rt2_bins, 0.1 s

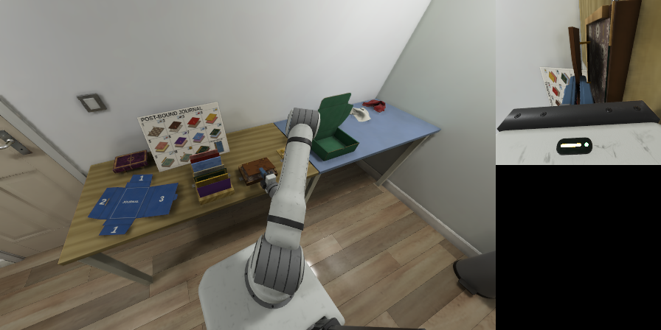R 504 -228 71, 99 -8 -10, -10 0 -100, 5. Base. Camera -5 114 758, 61 -31 -72, -45 -89 0

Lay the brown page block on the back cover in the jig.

0 128 128 127 129 130 128 162 128 128 128
